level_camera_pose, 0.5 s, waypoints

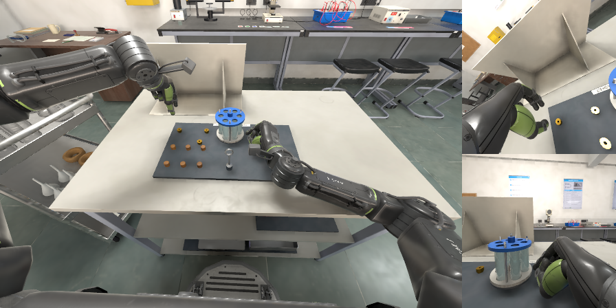R 63 379 437, -52 58 63, 35 -53 77, 0, tips 21 44 81, 17 47 124, 6 43 74, -10 41 66, -22 39 60. L -199 304 485, -2 100 8, 17 8 -98, 27, tips 15 -26 124, 23 -68 125, 6 -68 125, -10 -40 66, -21 -39 60. Base. Head 2 48. Camera 1275, 0 74 67, 100 0 0
R516595359448558563535447577000t500500500i500500500m500500500r500500500l500500500 L450576371498600508517508402027t500500500i500500500m500500500r500500500l500500500 B500500500 E500500

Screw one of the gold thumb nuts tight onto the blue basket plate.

Ri500501501r500499501l500500501 L450597371498600508516508402027
